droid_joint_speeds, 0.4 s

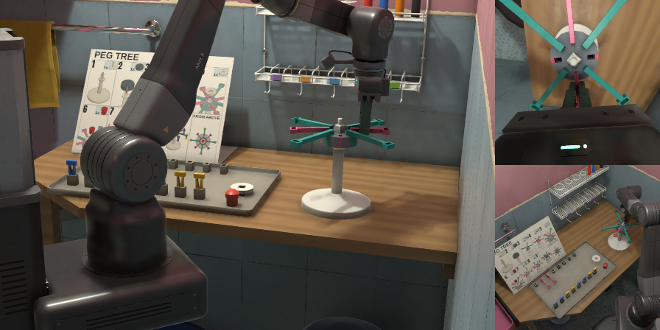R joints -14 40 67 1 73 -136, 627 72 184, -1 1 -100, 50 86 0, 6. Torso joints 421. Base. Camera -300 -1208 609, 43 85 -31, 90 -45 1

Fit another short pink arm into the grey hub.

[0.00, 0.00, 0.00, 0.00, 0.00, 0.00, 0.78, 0.000, 0.000, 0.000, 0.000]
